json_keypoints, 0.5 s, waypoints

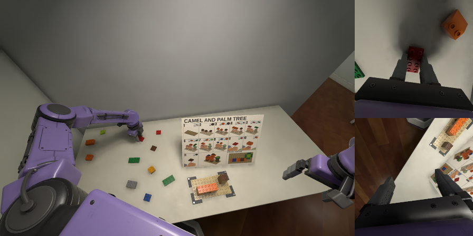R 370 -300 1086, 0 0 -100, 26 97 0, 94. L 484 437 773, 0 0 -100, 100 4 0, 31. Base. Camera 123 28 1535, 61 23 -76, 35 -93 0
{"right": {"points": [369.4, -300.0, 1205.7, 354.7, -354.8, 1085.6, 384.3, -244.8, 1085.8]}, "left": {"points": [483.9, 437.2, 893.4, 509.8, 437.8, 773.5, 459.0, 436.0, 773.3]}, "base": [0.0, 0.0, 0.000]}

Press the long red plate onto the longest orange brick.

{"right": {"points": [369.4, -300.3, 1205.6, 354.7, -355.1, 1085.5, 384.3, -245.0, 1085.7]}, "left": {"points": [470.8, 399.6, 917.3, 491.8, 400.8, 797.4, 450.9, 397.8, 797.2]}}
